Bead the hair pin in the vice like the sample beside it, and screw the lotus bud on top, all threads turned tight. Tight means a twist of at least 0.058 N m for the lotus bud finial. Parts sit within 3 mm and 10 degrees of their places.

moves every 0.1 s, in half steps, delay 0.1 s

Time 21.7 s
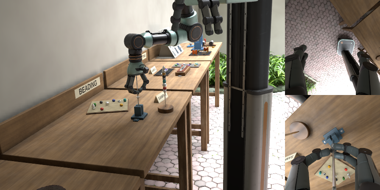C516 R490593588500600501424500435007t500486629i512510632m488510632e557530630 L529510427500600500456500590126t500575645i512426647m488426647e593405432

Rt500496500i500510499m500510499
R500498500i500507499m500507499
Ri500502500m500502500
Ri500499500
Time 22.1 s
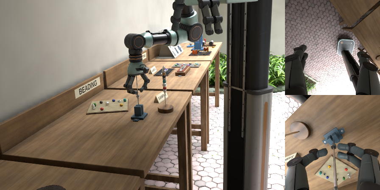C516 R490593588500600500424500435023t500480629i512520631m488520631e557530630 L529510427500600500456500590126t500575645i512426647m488426647e593405432

hold
hold
R498492506
R491484512
R479482528
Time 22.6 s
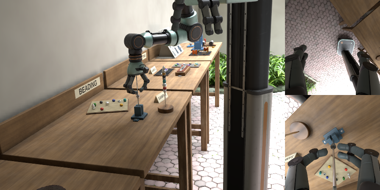C516 R490592588500600500424500435022t500480629i512519631m488519631e557530631 L529510427500600500456500590126t500575645i512426647m488426647e593405432

R460492549
R440496563
R425492564
R414490560
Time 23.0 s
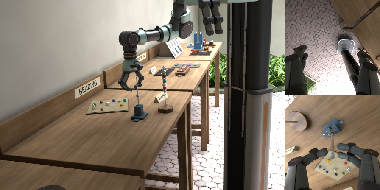C516 R482590596500600501424500435022t500480629i512519631m488519631e545525644 L529510427500600500456500590126t500575645i512426647m488426647e593405432

R409498552
R411516544
R415536541500500500500
R420552537
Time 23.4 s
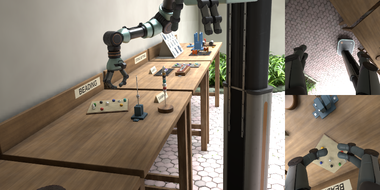C516 R463591608500600500424500435022t500480629i512519631m488519631e529519651 L528510428500600500456500590126t500575645i512426647m488426647e593405432

R426564534
R436566530
R454560521
R472548513
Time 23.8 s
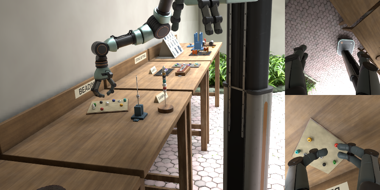C516 R447603615501600500424501435022t500480629i512519631m488519631e519524641 L529510427500600500456500590126t500575645i512426647m488426647e593405432

R487534506
R497518503
R502508501
R502504501
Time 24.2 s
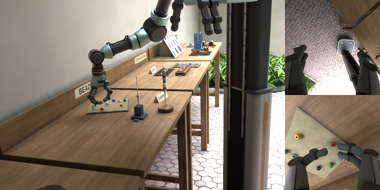C516 R443611616501600500424501435022t500480629i512519631m488519631e516526635 L528510427500600500456500590126t500575645i512426647m488426647e593405432

hold
hold
hold
hold
